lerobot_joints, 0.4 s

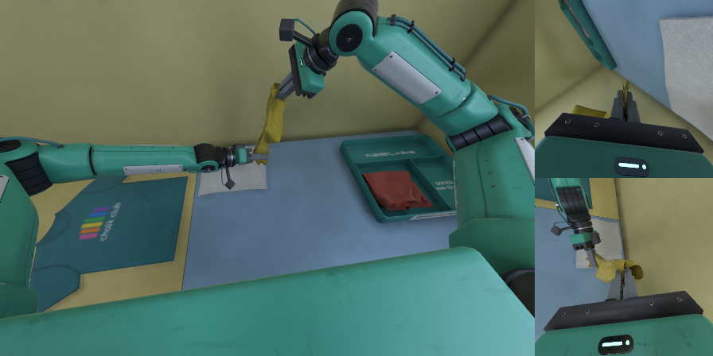R joints 84 44 -59 115 80 -79 149, 595 -113 349, 46 46 -76, 85 3 53, 4. L joints 86 32 -110 103 -114 1 -119, 593 -60 112, 27 -89 -37, 57 46 -68, 4. Torso joints 563. Base. Head -8 52. Camera 130 -11 586, 61 -8 -79, -14 -99 0
{"right_j1.pos": 84.4, "right_j2.pos": 43.9, "right_j3.pos": -59.2, "right_j4.pos": 114.6, "right_j5.pos": 80.5, "right_j6.pos": -79.2, "right_j7.pos": 149.1, "right_grip.pos": 4, "left_j1.pos": 85.5, "left_j2.pos": 32.5, "left_j3.pos": -110.3, "left_j4.pos": 103.4, "left_j5.pos": -113.5, "left_j6.pos": 0.9, "left_j7.pos": -118.7, "left_grip.pos": 4, "t1.pos": 562.5, "forward.pos": 0.0, "left.pos": 0.0, "turn_left.pos": 0.0, "pan.pos": -7.9, "tilt.pos": 52.0}

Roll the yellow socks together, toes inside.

{"right_j1.pos": 83.7, "right_j2.pos": 44.4, "right_j3.pos": -59.3, "right_j4.pos": 115.0, "right_j5.pos": 80.0, "right_j6.pos": -78.6, "right_j7.pos": 149.0, "right_grip.pos": 0, "left_j1.pos": 89.1, "left_j2.pos": 31.3, "left_j3.pos": -115.0, "left_j4.pos": 103.0, "left_j5.pos": -97.7, "left_j6.pos": -2.8, "left_j7.pos": -99.4, "left_grip.pos": 0, "t1.pos": 562.6, "forward.pos": 0.0, "left.pos": 0.0, "turn_left.pos": 0.0, "pan.pos": -7.9, "tilt.pos": 51.9}
